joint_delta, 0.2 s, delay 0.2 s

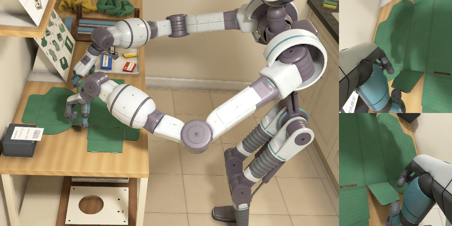R joints 82 30 -61 74 53 -64 -14, 902 -163 52, 13 -31 -94, 69 71 -14, 25, tips 24 27 131, 25 90 135, 8 54 93. L joints 76 26 -48 74 45 -70 -20, 901 158 53, 12 31 -94, -69 71 15, 25, tips 24 -27 132, 25 -90 135, 8 -54 93. Torso joints 497. Base. Camera 722 1583 1246, -12 -78 -61, -99 7 11

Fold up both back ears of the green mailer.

R497494522510523510517495t507504499i500500500m500500500 L497492522512522506518495t506495500i500500500 T498 B500500500
